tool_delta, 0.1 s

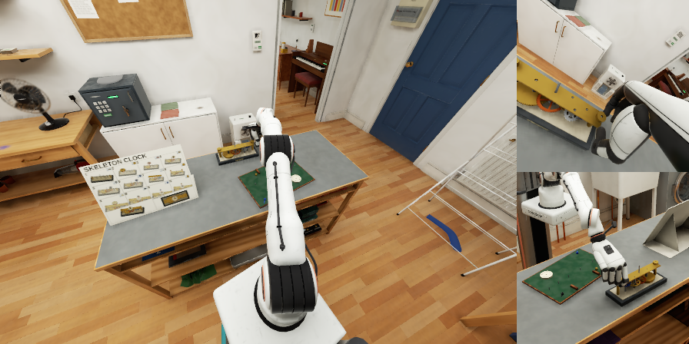R -24 697 950, 1 100 0, -31 0 95, 14, tips 24 43 155, 24 94 157, 9 62 106, -14 57 94, -31 55 85. Camera 783, 0 72 70, 100 0 0

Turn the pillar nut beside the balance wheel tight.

R488502500500500500499t500500500i500495499m500500499l500500500
